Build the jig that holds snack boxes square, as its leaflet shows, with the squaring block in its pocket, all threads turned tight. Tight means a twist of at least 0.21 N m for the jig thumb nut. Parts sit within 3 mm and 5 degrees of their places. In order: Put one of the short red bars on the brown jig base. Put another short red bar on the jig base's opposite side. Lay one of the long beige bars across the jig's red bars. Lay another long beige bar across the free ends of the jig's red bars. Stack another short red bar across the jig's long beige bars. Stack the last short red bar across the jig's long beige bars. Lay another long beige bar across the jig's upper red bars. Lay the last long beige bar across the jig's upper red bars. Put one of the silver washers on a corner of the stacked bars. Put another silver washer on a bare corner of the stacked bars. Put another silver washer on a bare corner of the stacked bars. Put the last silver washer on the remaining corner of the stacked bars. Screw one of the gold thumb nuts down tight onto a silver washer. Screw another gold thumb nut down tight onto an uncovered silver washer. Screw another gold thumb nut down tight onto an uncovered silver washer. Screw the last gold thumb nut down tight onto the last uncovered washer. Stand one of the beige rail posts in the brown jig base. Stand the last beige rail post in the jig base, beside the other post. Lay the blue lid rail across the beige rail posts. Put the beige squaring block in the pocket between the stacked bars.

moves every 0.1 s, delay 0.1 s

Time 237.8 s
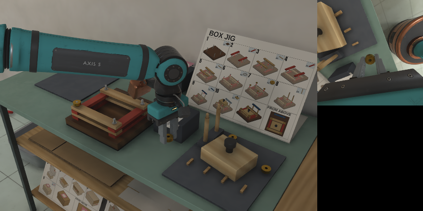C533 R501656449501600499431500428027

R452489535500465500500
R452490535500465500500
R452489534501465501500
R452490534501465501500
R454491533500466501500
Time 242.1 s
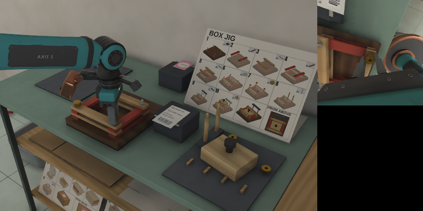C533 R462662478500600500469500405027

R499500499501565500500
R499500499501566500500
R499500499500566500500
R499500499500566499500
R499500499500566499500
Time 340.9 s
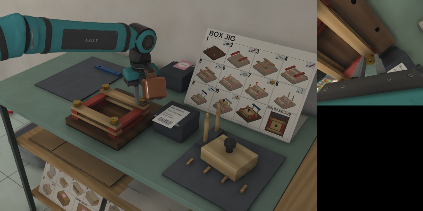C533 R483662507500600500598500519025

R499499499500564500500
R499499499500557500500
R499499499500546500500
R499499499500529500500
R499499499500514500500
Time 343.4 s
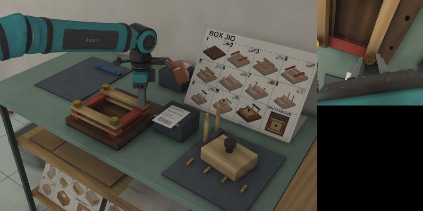C533 R484663507500600500486500599034

R499498499501431500500
R499499499501431500500
R499499500500431500500
R499499500500432500500
R499499500500432500500
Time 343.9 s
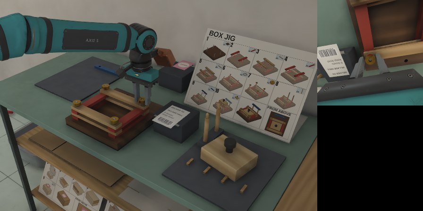C533 R484663507500600499407500538034

R499499499501432500500
R499498499501431500500
R499498499500431500500
R499499500500432500500
R499499500499432501500
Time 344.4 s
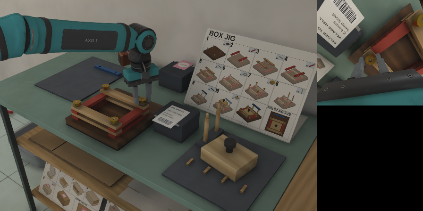C533 R484663507501600500421501439034

R499499500499432501500
R499499499500433500500
R499499499500441500500
R498498499500452500500
R498498500499470500500
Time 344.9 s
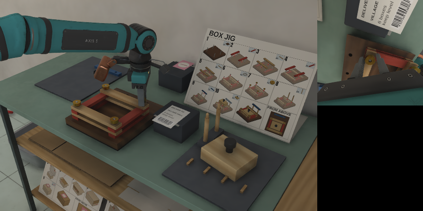C533 R484663506500600500502500400034

hold
hold
hold
R499499499
R499499499500500500466
hold
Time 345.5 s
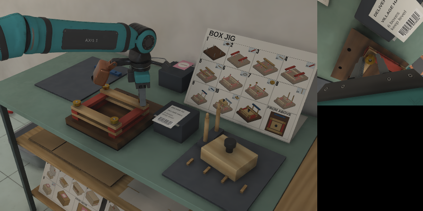C533 R483663506500600500515500401034

hold
hold
R499499500500508500500
R499499500500521500500
R499499500500537500500
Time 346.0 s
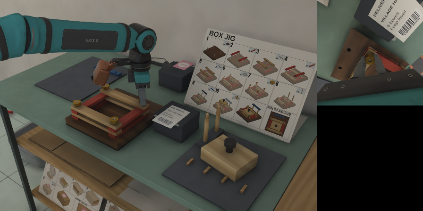C533 R483663506500600500510500400025

R499499500501552500500
R499499500501562500500
R499499500500567500500
R499499500500568500500
R499499500500568499500
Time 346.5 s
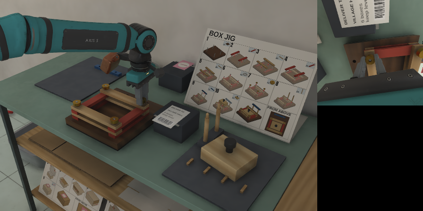C533 R483663506500600500433499426025

R499499500500568499500
R499499500500569499500
R499499500500569499500
R499499500500569499500
R499499500500568499500
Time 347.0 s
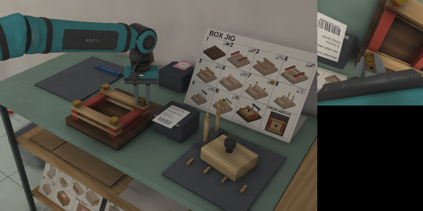C533 R483663506499600500402500521025

R499499500500568499500
R499499500500568499500
R499499500500569499500
R499499500500569499500
R499499500500569499500
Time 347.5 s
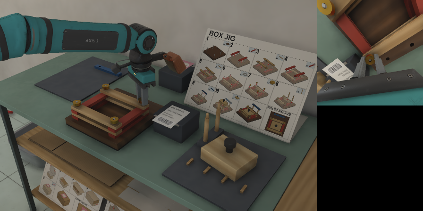C533 R483663506500600500469500595025

R499499500500568500500
R499499500499568500500
R499499500499568500500
R499499500500569500500
R499499500500569500500
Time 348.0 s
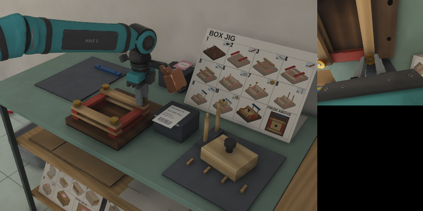C533 R484663506500600500566500575025

R499499500500569500500
R499499500500568500500
R499499500500568500500
R499499500500563500500
R499499500500554500500
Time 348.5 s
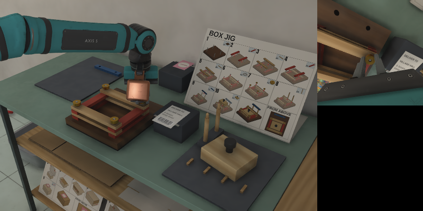C533 R483663506500600500598500481025

R499499500500539500500
R499499500500522500500
hold
hold
hold
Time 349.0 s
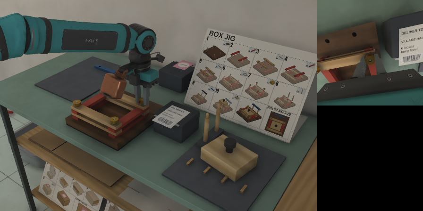C533 R483663506500600500580500440025

hold
R499499500500499500510
R499499500500499500509
hold
hold
R499498499500492500500
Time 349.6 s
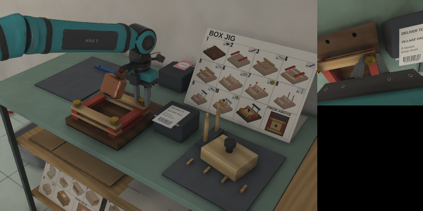C533 R484663507500600500580500440034

R499498499500480500500
R499499499500463500500
R499499499500448500500
R499499500500437500500
R499499500500433500500
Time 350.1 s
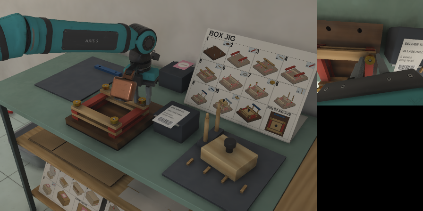C533 R484663506500600500599500483034

R498499500500432500500
R498498499500431500500
R499498499500431499500
R499498500500431499500
R499499500501432499500
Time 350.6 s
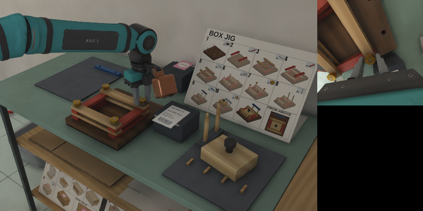C533 R484663506500600500564501577034

R499499500501432500500
R499499499500432500500
R499499499500431500500
R499499499500431500500
R499498499501431500500
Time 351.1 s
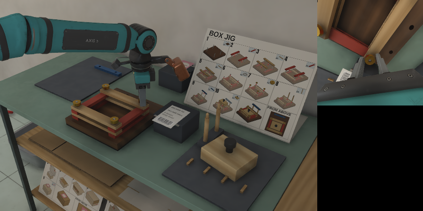C533 R483663507500600499466501594034

R499498500501432500500
R499498500501432500500
R499499500500432500500
R499499499500432500500
R499499499500431500500
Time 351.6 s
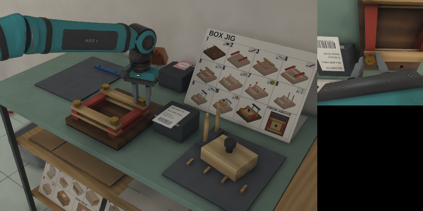C533 R483663507500600500402500518034

R499499499500431501500
R499499499500431501500
R499499500500432501500
R499498500500432500500
R499498500500432500500
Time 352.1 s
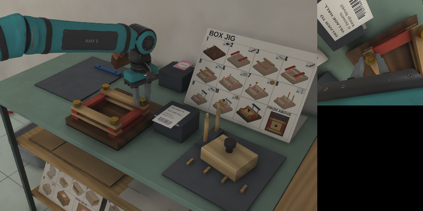C533 R483663506500600500435500424034

R499498500500437500500
R499499499500446500500
R499499499499461500500
R499499499499478500500
hold
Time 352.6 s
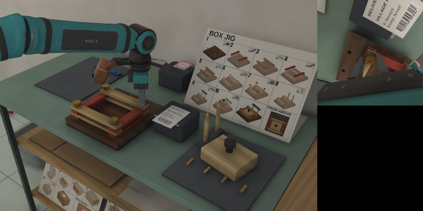C533 R483663506500600500511500401034

hold
hold
R499499500500501500466
hold
hold
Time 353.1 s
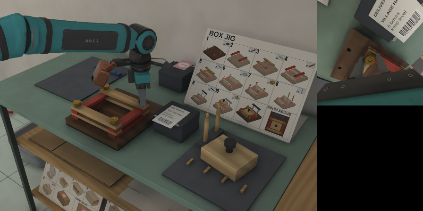C533 R484663506500600500515500401029

hold
R499499499500502500500
R499499499500513500500
R499499499500528500500
R499499499500546500500
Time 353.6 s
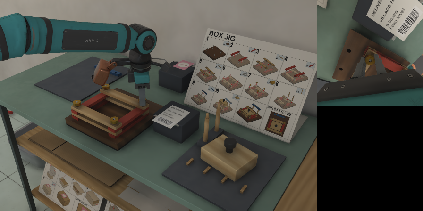C533 R484663506500600500501500400025

R499499499500558500500
R499499500500565500500
R499499500500567500500
R499499500500568499500
R499499500500569499500
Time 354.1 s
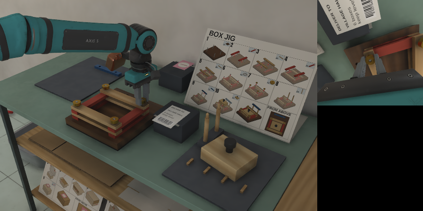C533 R483663506499600500419499441025

R499499499500569499500
R499499499500568499500
R499499499500568499500
R499499500500568499500
R499499500500569499500
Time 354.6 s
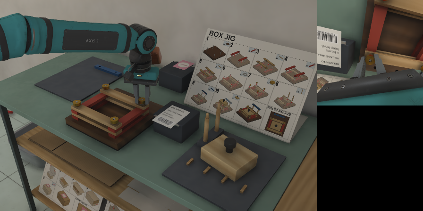C533 R483663506499600500408499540025

R499499500500569499500
R499499499500568499500
R499499499500568499500
R499499499500568499500
R499499499499569500500
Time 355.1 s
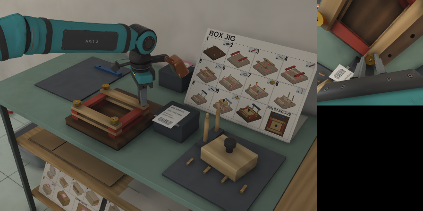C533 R483663506500600501488499599025

R499499499499569500500
R499499499499568500500
R499499499499568500500
R499499499500568500500
R499499499500569500500
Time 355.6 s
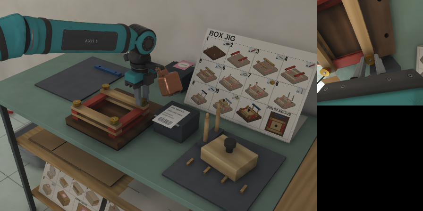C533 R483663506500600500580499560025

R499499499500569500500
R499499499500569501500
R499499499500567501500
R499499499500559500500
R499499499500547500500
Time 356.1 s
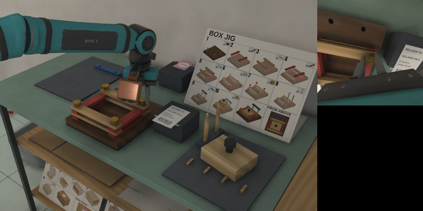C533 R483663506500600500593500464025

R499499499500529500500
R499499499500514500500
hold
hold
hold
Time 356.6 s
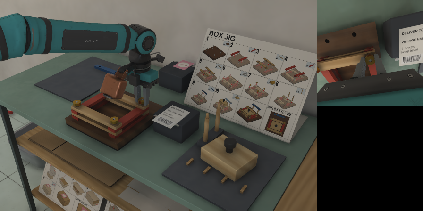C533 R484663506500600500581500441025

R499499499500500500510
R499499499500500500509
hold
hold
R499498500500497500500
R499498500500486500500
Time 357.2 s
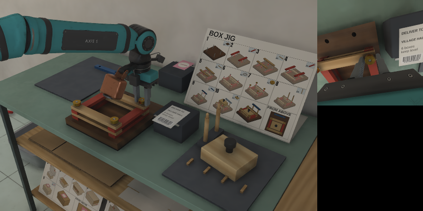C533 R484663506500600500581500441034

R498498500500472500500
R498499500500454500500
R499499500500442500500
R499499499500435500500
R499499499500432500500
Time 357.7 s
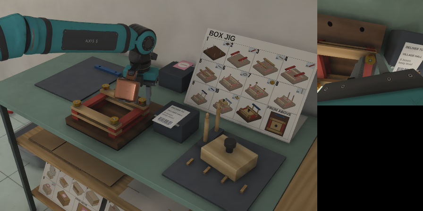C533 R483663506500600500600500494034

R499499499500431500500
R499498500500431500500
R499498500500431499500
R499498500500432499500
R499499499501432499500
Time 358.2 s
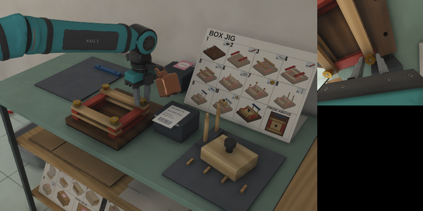C533 R483663506500600500555501584034

R499499499501432500500
R499499499500431500500
R499499500500431500500
R499499500500431500500
R499498499501432500500
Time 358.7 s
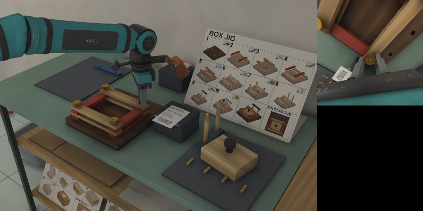C533 R483663506500600499455501590034

R499498499501432500500
R499498499501432500500
R499499500500432500500
R499499500500431500500
R499499500500431500500
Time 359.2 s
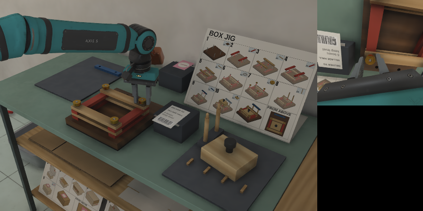C533 R483663506500600500400500507034

R499499499500431501500
R499499499500432501500
R499499499500432500500
R499499500500432500500
R499498500500433500500
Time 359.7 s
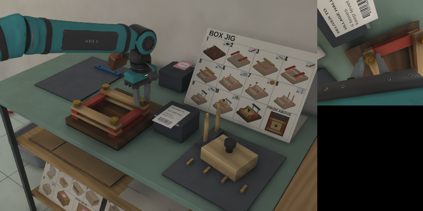C533 R483663506500600500444500417034

R499498500499441500500
R499499500499452500500
R499499500499470500500
hold
hold
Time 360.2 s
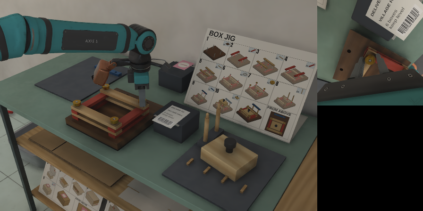C533 R484663507500600500514500401034

hold
hold
R499499499500500500466
hold
hold
hold
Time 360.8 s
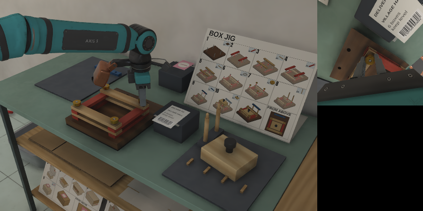C533 R484663506500600500516500401025

R498498499500508500500
R498498499500521500500
R498498499500537500500
R498498499500552500500
R499499499500562500500
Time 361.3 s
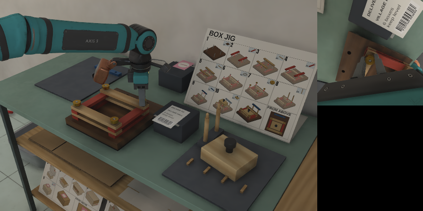C533 R484663506500600500487500401025

R499499500500568500500
R499499500500569500500
R499499500500569499500
R499499500500568499500
R499499500500569499500
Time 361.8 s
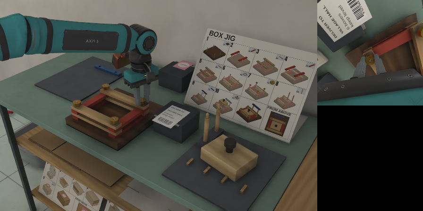C533 R483663506500600500409499459025

R499499500500569499500
R499499500500569499500
R499499500500568499500
R499499500500568499500
R499499500500568499500
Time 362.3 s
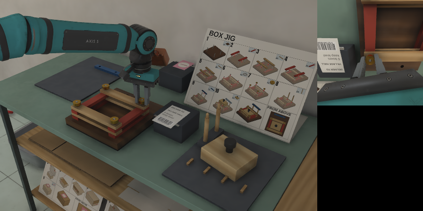C533 R483663506499600500419499558025

R499499500500569499500
R499499499500569499500
R499499499500569499500
R499499499499568500500
R499499499499568500500
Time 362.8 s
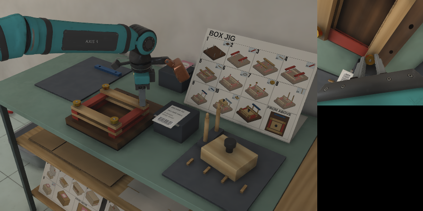C533 R483663506500600501509499600025

R499499499499569500500
R499499499499569500500
R499499499499569500500
R499499499500568500500
R499499499500568500500
